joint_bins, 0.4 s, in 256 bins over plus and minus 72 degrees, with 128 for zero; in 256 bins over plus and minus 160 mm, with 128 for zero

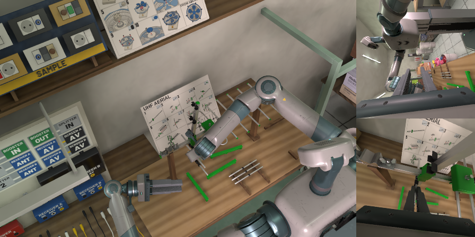R joints 108 -10 -111 95 78 -80 -77, 593 144 232, 50 -14 -86, 1 -99 17, 7. L joints 30 57 -9 96 150 -107 -153, 422 338 363, -43 -89 -14, 0 15 -99, 34. Torso joints 753. Base. Camera -243 660 1666, 57 -30 -77, -53 -85 -6

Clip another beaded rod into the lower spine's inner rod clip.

128 128 128 128 128 129 127 51 128 128 128 128 128 128 128 69 128 128 128 128
